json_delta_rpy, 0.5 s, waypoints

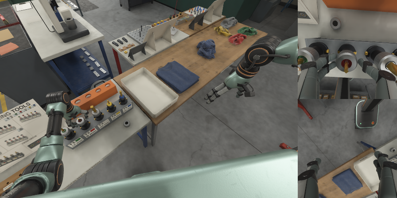R 394 -396 419, 0 0 -100, 0 100 0, 126, tips 0 -75 146, 12 74 147, -12 74 147. L 514 352 167, 0 0 -100, 53 -85 0, 51, tips 0 35 145, 12 -33 146, -12 -34 146. Base. Camera 125 -12 875, 56 -9 -82, -16 -99 0

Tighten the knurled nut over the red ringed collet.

{"right": {"position": {"x": -0.1, "y": -0.2, "z": 0.0}, "index": {"index_x": 0.0, "index_y": -0.1, "index_z": 0.0}, "middle": {"middle_x": 0.0, "middle_y": -0.1, "middle_z": 0.0}}, "left": {"position": {"x": 0.5, "y": 1.2, "z": 0.0}, "rotation": {"roll": 0.1, "pitch": 0.1, "yaw": 50.5}, "grip": 0.33, "thumb": {"thumb_x": 0.0, "thumb_y": -3.6, "thumb_z": 0.0}, "index": {"index_x": 0.0, "index_y": 4.0, "index_z": 0.0}, "middle": {"middle_x": 0.0, "middle_y": 6.2, "middle_z": 0.0}}}
